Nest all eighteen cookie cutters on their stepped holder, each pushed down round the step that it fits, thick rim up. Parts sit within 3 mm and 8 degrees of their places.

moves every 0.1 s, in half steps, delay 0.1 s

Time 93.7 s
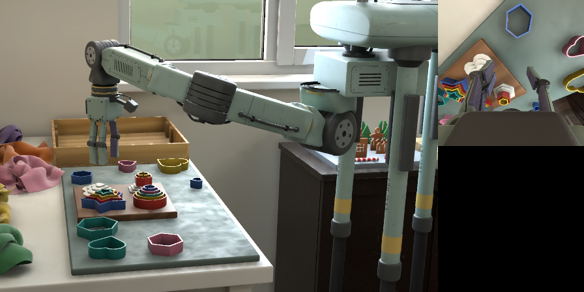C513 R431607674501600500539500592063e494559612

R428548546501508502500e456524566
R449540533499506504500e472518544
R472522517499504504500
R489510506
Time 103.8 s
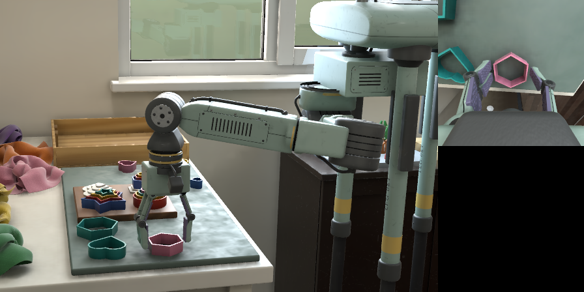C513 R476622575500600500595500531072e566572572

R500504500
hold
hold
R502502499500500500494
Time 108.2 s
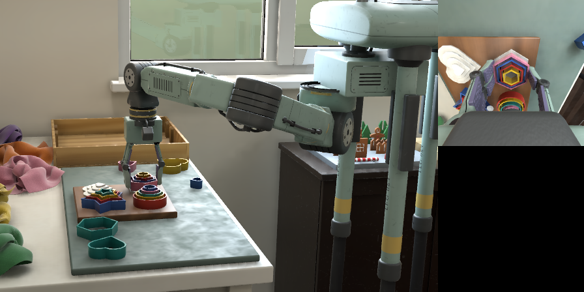C513 R457617656500600500597500524062e518557590

hold
hold
R500502500500500500510
R500500500500500500509
hold
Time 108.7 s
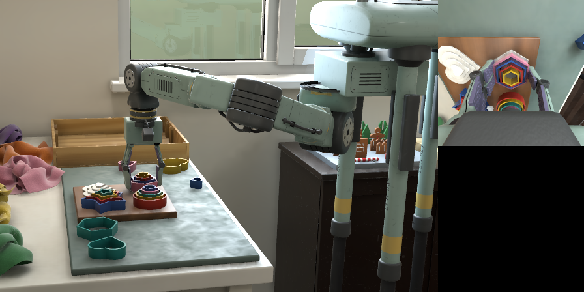C513 R457617657500600500597500524062e518557590

hold
hold
hold
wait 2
R500482500
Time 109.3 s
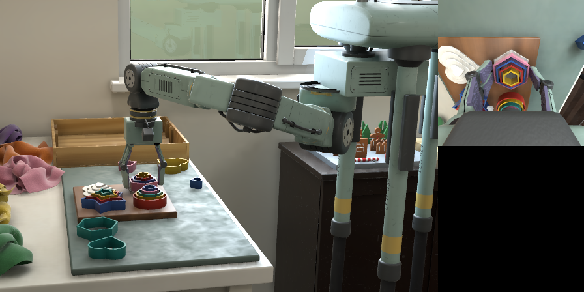C513 R457617657500600500597500524071e518557590

R500464500
R499448498e506474506
R500448494500502500500e508474506
R495466477500504500500e512488498
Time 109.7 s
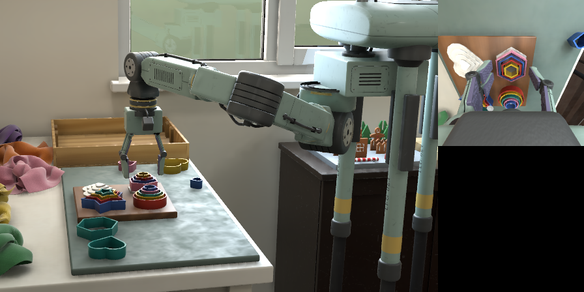C513 R457609656500600500597500524071e519555590

R488486454500508500516e519506486
R480500424499512498500e524518478
R474502403500516500500e526520477
R471502394500518500500e528522476
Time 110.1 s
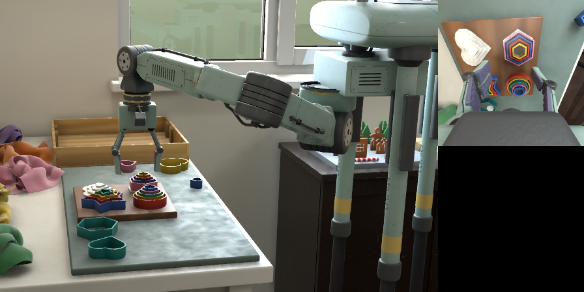C513 R454606645500600500599500517082e522555588

R472500391500520500500e525520480
R471500388498520501500e522518483
R471504388498518501500e517518486
R472516391498518501500e511522488
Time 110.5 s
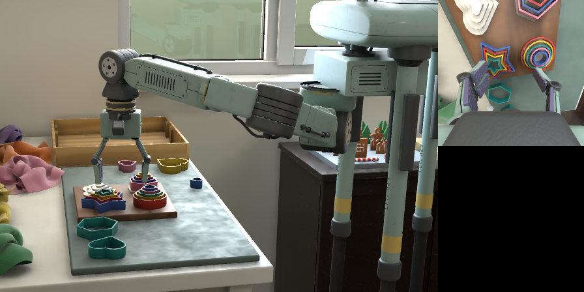C513 R448606622500600500600500503087e528559583

R473530393498518501500e507526489
R473544395498518501500e505530490
R475548407498516501500e502530493
R482540435498510501500
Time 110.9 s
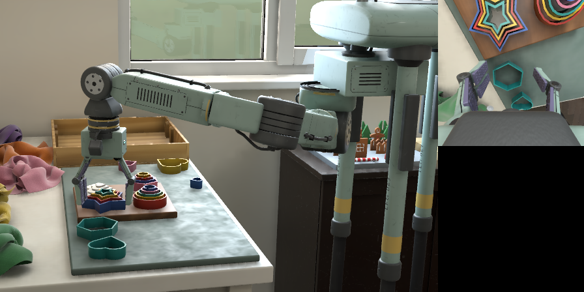C513 R442613601501600500600500490087e529564581

R489522466498506501500
R496508489
R499502496
hold
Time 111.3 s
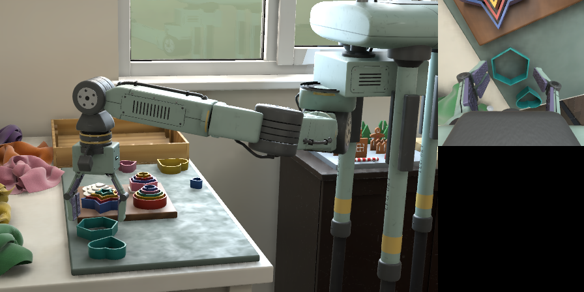C513 R440617594501600500599499486087e528568581

hold
hold
R498512501
R498524501
R499528503
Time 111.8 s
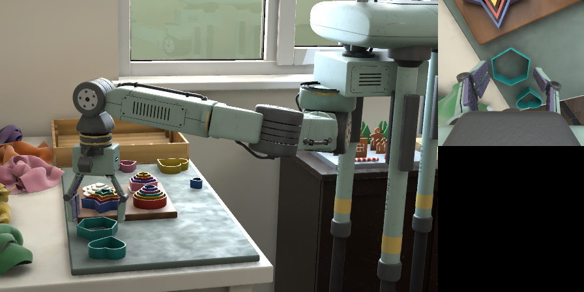C513 R440618594500600500599500487087e528568581

R500522500500500500482
R500514500
R500510500
hold
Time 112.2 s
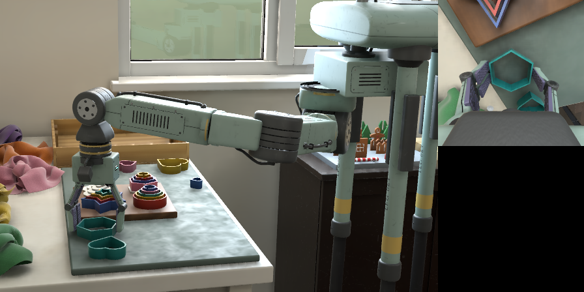C513 R440622594500600500599500486078e528571580

hold
hold
R500500500500500500494
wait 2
R500484500
R501462502e503478503
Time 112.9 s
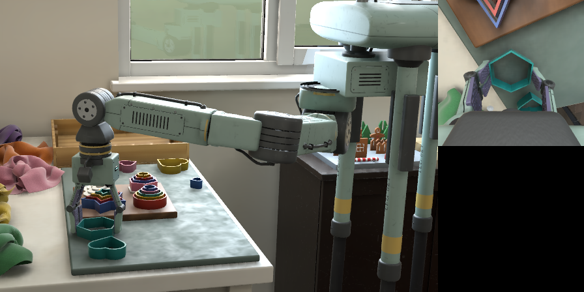C513 R440623594501600500599499486074e528571580

R501434504501502502500e498464507
R504420511500504500500e499456511
R509430537500512500500
R517450566500520500500
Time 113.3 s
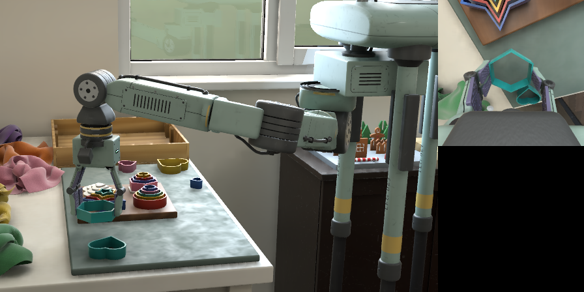C513 R440611595500600500599500485074e528565581

R524478591500528500500
R529492606499532498500e497494503
R530500616501536497500e491496505
R530500616502536499500e484494509
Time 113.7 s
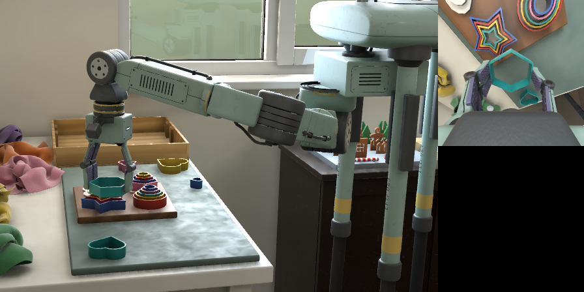C513 R446605615500600499594500465074e528561583

R530502616502536499500e480498510
R531502618502536499500e471498515
R530502616501536497500e462498520
R529504612501534497500e459498523
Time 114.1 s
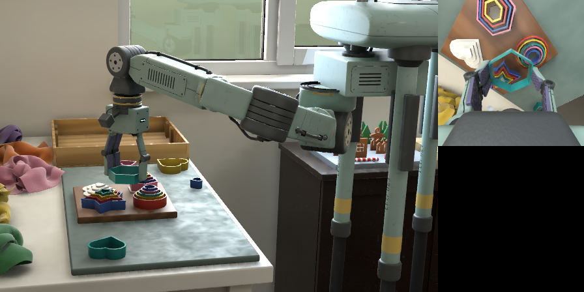C513 R452605639499600499581500442074e522560586

R522508591502528499500e465500522
R517508566502520499500
R510506539502512499500
hold
